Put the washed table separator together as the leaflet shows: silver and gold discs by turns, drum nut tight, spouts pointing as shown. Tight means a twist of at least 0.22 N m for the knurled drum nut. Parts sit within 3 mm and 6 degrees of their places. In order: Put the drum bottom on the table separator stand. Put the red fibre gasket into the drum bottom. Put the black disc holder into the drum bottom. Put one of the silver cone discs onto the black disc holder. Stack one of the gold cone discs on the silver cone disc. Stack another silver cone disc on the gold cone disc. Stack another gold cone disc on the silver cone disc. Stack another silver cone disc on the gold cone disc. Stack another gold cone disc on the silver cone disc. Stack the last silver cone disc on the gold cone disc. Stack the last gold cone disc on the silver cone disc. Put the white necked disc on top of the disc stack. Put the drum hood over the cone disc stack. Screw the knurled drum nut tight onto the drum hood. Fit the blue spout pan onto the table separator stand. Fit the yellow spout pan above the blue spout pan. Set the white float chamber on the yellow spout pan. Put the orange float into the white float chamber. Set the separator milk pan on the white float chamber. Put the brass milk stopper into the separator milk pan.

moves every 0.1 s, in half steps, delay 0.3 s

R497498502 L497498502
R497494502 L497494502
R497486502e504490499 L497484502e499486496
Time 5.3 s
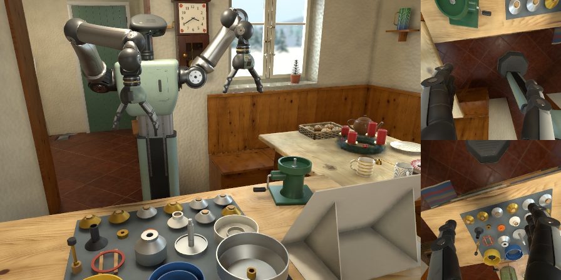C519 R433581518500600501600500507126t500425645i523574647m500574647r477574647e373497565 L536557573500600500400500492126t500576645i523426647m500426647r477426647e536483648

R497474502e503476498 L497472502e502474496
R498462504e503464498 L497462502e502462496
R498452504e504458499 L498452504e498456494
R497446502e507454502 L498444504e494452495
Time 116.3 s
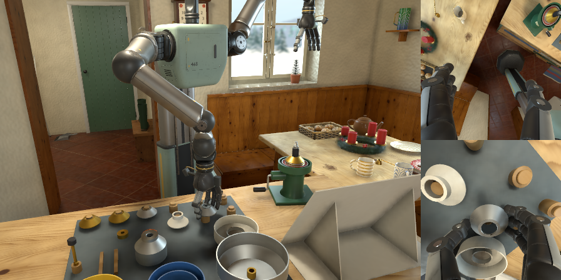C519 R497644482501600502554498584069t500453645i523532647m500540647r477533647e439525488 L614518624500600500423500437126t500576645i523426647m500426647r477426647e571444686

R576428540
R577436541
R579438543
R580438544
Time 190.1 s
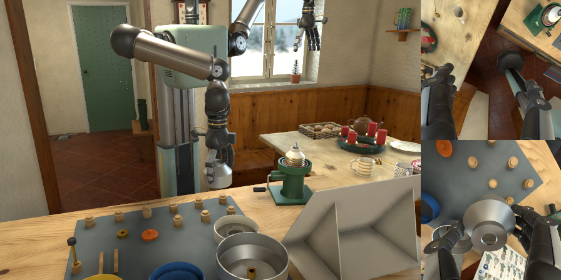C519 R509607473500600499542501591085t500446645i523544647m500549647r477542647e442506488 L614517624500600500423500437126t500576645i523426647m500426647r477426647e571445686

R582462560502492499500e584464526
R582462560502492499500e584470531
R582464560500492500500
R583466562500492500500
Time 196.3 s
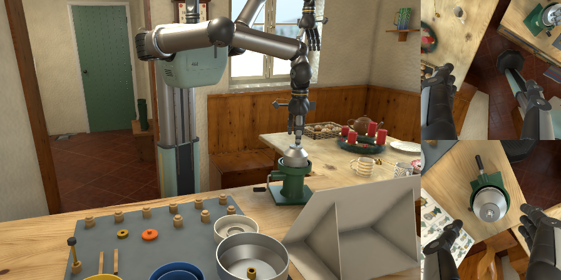C519 R583596525501600500520500598106t500437645i523560647m500561647r477561647e510500526 L614518624500600500423500437126t500576645i523426647m500426647r477426647e571444686

hold
L498500501500496500500
L500502503498492501500e500500497
L501504504497490500500e500502500
L501506504497488500500
L502510506497484500500e507504502
L505512506496480501500e505504504
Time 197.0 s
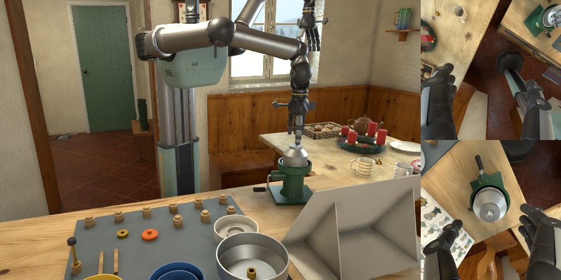C519 R583596525501600500520500598106t500437645i523560647m500561647r477561647e511500526 L615518624499600500425499434126t500576645i523426647m500426647r477426647e571444686

L505512506496476501500e505506506
L506514508497472502500e506510508
L507518509495470504500e507510509
L508522507492466503500e507512512
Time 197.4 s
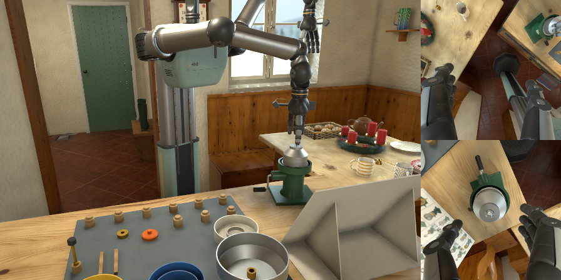C519 R583596525501600500520500598106t500437645i523560647m500561647r477561647e510500526 L616520625499600497433497426126t500576645i523426647m500426647r477426647e571446688

L507524509492462503500e507514515
L507524509494462505500e508516514
L507526509492458506500e508516514
L508530507492454506500e508518517
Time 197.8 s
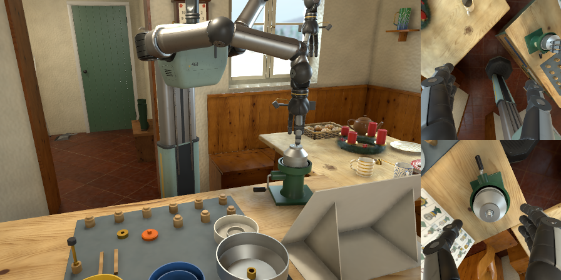C519 R583596525501600500520500598106t500437645i523560647m500561647r477561647e510500526 L619525627497600493452492413126t500576645i523426647m500426647r477426647e572448691

L508532507492452509500e509518515
L506534505490452510500e511520517
L505536504491448512500e509522518
L502538503493446513500e511524517
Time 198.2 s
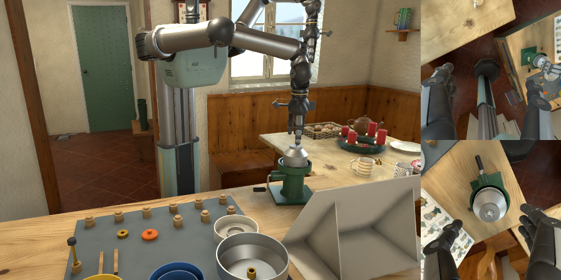C519 R583596525501600500520500598106t500437645i523560647m500561647r477561647e510500526 L621531628496599486483486403126t500576645i523426647m500426647r477426647e572452695

L501540502491444515500e510526520
L502540499489442516500e510526520
L498542497489440521500e512528519
L496542495490440523500e512530519
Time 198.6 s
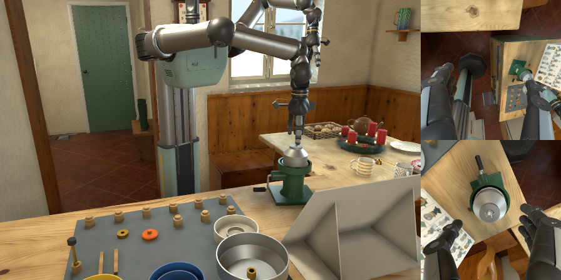C519 R583596525501600500520500598106t500437645i523560647m500561647r477561647e510501526 L623540629494597478522480405126t500576645i523426647m500426647r477426647e574456700

L494542492490440523500e512532519
L491544489490438526500e512534519
L489544486490438530500e513534517
L488542484490438533500e514534515
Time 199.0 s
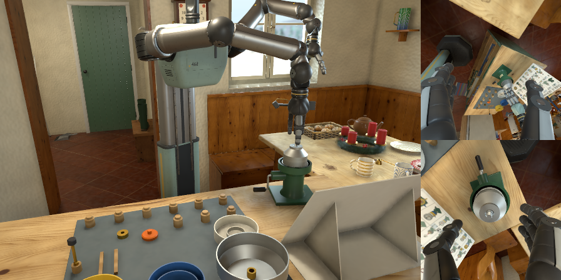C519 R583596525501600500520500598106t500437645i523560647m500561647r477561647e510500526 L623549628491594467564480426126t500576645i523426647m500426647r477426647e575462705

L487540483490438536500e513534513
L482542481491436537500e513534513
L480540478491438540500e514536512
L478536474491440540500e513536513
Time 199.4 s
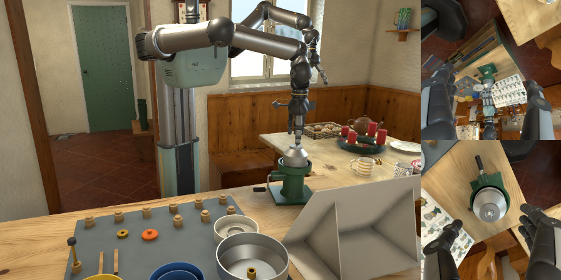C519 R583596525501600500520500598106t500437645i523560647m500561647r477561647e510500526 L622559624489589456593494464126t500576645i523426647m500426647r477426647e577469709

L476536473491440545500e515538509
L476532473491442547500e515538509
L475530471492444549500e515540509
L474528470492446549500e515536503
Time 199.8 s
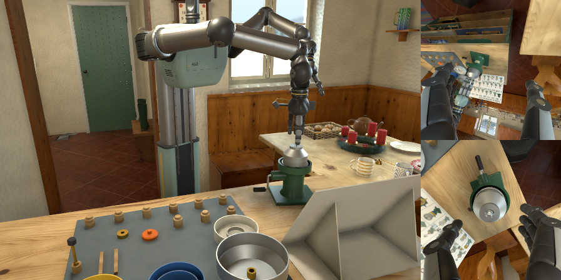C519 R583596525501600500520500598106t500437645i523560647m500561647r477561647e510500526 L618568619486582444597523510126t500576645i523426647m500426647r477426647e579477712

L472526471494446551500
L472522471494448551500
L471520469493452553500
L471518469494454555500
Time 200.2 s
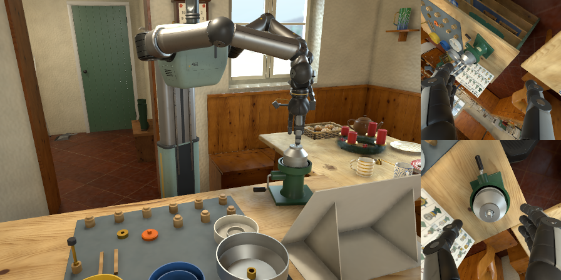C519 R583596525501600500520500598106t500437645i523560647m500561647r477561647e510501526 L614575612484572433570556544126t500576645i523426647m500426647r477426647e582484714

L472514471496456554500
L471514472496458554500e511534501
L469512473494460555500e510536503
L472510474495462552500
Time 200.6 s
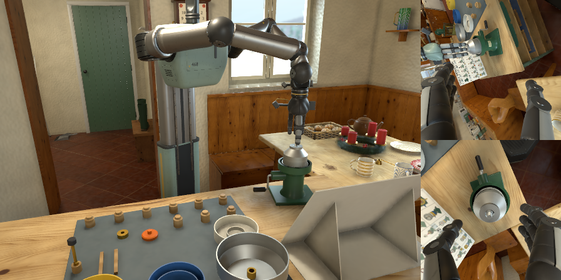C519 R583596525501600500520500598106t500437645i523560647m500561647r477561647e510500526 L608580605483563424522577559126t500576645i523426647m500426647r477426647e584491714

L473508475496464551500
L474506477496468551500
L476504478496470551500e510524497
L477504480497472548500e509524498
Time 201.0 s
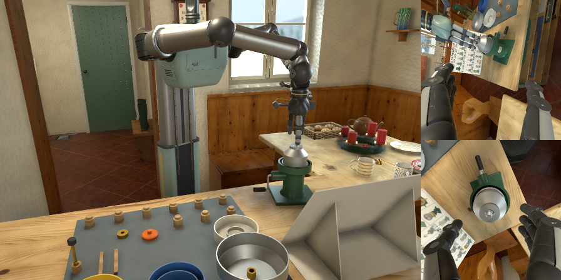C519 R583596525501600500520500598106t500437645i523560647m500561647r477561647e510500526 L603583598484554417471578556126t500576645i523426647m500426647r477426647e586497714

L478502482497474545500e509524495
L477502483497476542500e509520495
L479502486499478541500e509520493
L482502486499480538500e509516493
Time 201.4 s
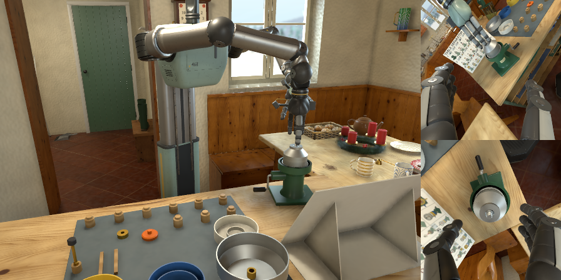C519 R583596525501600500520500598106t500437645i523560647m500561647r477561647e510501526 L598584593485546412432560543126t500576645i523426647m500426647r477426647e588502713

L483500488497482535500e509514493
L484500489497484532500e508514494
L485498491499486528500e506512495
L487500493500488526500e506510495
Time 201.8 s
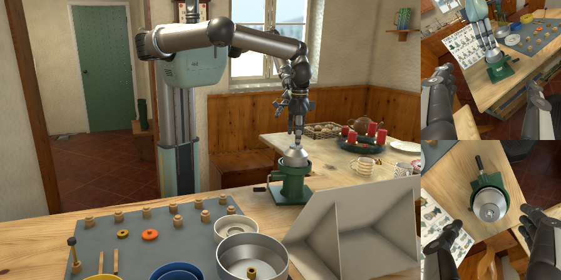C519 R583596525501600500520500598106t500437645i523560647m500561647r477561647e510500526 L595585590486541410413538531126t500576645i523426647m500426647r477426647e590506712

L488498494499490521500e505510496
L491500495499492518500
L491498495499494516500
L492498496499494511500
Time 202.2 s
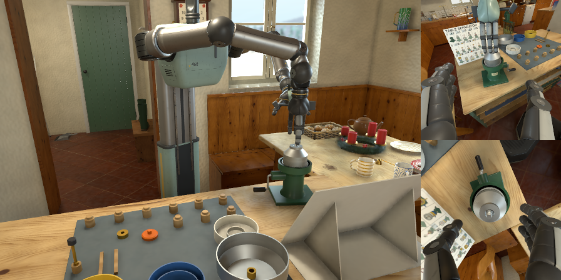C519 R583596525501600500520500598106t500437645i523560647m500561647r477561647e510500526 L592585587487537408403516520126t500576645i523426647m500426647r477426647e591508711

L493498498501496507500
L494500499501498504500
hold
hold
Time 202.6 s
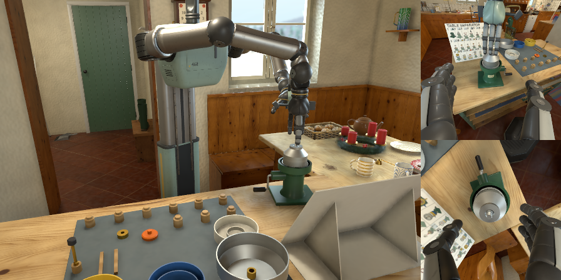C519 R583596525501600500520500598106t500437645i523560647m500561647r477561647e510500526 L591585586488534407401502513126t500576645i523426647m500426647r477426647e592509711

hold
hold
hold
L494496502
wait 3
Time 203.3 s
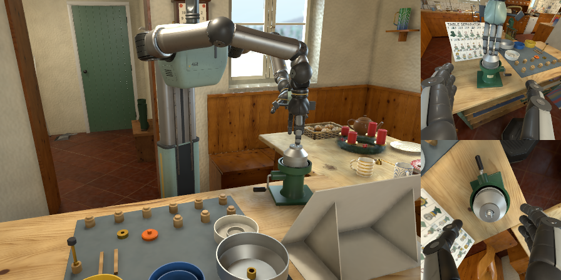C519 R583596525501600500520500598106t500437645i523560647m500561647r477561647e510500526 L590585586488534407401500512126t500576645i523426647m500426647r477426647e592509711

Li500498499r500498499
Li500490495r500490495
Li500486493r500486493
Li500480489r500480489
Li500485491r500485491
Li500487491r500487491
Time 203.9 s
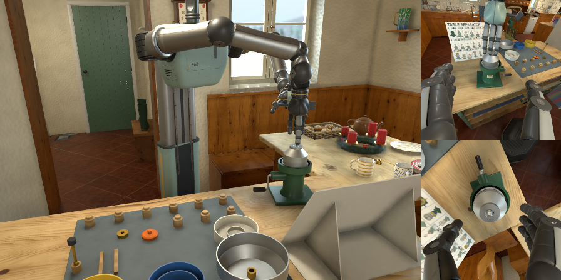C519 R583596525501600500520500598106t500437645i523560647m500561647r477561647e510500526 L590585586488534407401500512126t500576645i523423645m500426647r477423645e592509711

Li500491493r500491493
hold
Rt500501500m500501500
R486492495t500505500i500497500m500497500r500497500 L494504489t500498500m500501500
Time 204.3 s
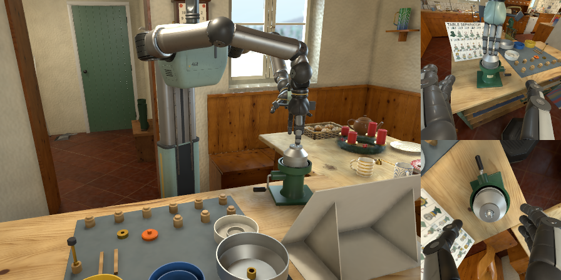C519 R583596525501600500520500598106t500437645i523560647m500561647r477561647e510500526 L590585586488534407401500512126t500576645i523403634m500426647r477403634e592509711

R471484489t500508500i500493500m500494500r500493500 L494514472t500494502i500501500m500510503r500501500
R448490479502498499500t500510500i500490500m500490500r500490500 L492530451t500499500i500499499m500502500r500499499
R421504467502494499500t500510500i500489500m500489500r500489500e441484434 L488544429t500497501i500499499m500505502r500499499
R405516459500490500500i500489500m500489500r500489500 L485550415t500491503i500501500m500513503r500501500
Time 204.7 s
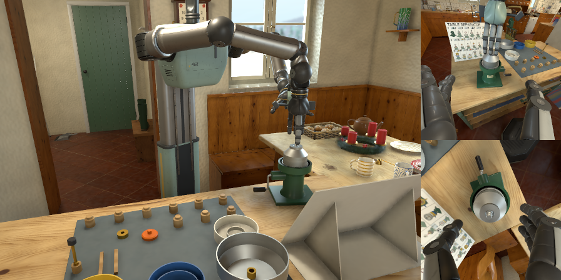C519 R582595525501600500520500598105t500438645i523560647m500561647r477560647e510500525 L590585585488534407401500512126t500575645i523398630m500426647r477398630e592510710

R399522457500486500500t500506500i500489500m500489500r500488500 L483554409t500499500i500498498m500501500r500498498
R401526460501484502500t500506500i500489500m500489500r500488500 L484552414t500496501i500499499m500507501r500499499
R402526462501484502500t500507500i500488500m500489500r500488500 L486550420497498500500t500504498i500496496m500491497r500496496
R403526463500484500500t500508500i500495500m500489500r500495500e424500455 L490540435t500504498
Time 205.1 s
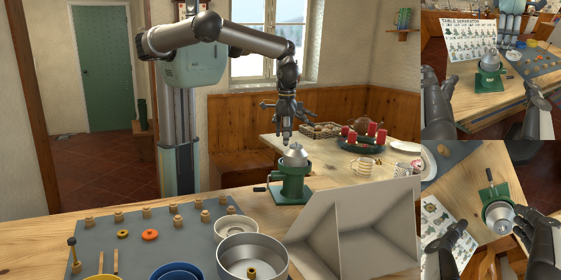C519 R567596518501600500516500599083t500448645i523548647m500549647r477548647e497496511 L588595571488534407401500513119t500571646i523400632m500434649r477400632e603521697

R399528462500484500500t500509500i500495500m500495500r500495500e424500460 L490530452
R398528460500482500500t500509500i500496500m500496500r500496500 L494518469r500494494
R400528459500480500500t500506500i500499500m500499500r500499500 L495508484i500493494r500493494
R400528459500480500500t500505499i500496499m500495499r500496499 L495502494
